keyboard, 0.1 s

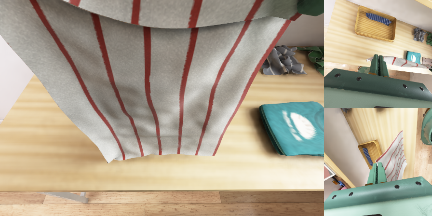R 127 49 148, -13 84 52, -7 52 -85, 2. L -135 20 149, 14 84 52, 99 -14 -4, 3. Base. Head 0 54. Camera 1237, 0 81 58, 100 0 0

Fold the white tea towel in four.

R> f10 w5 x2 L> f11 w5 z3
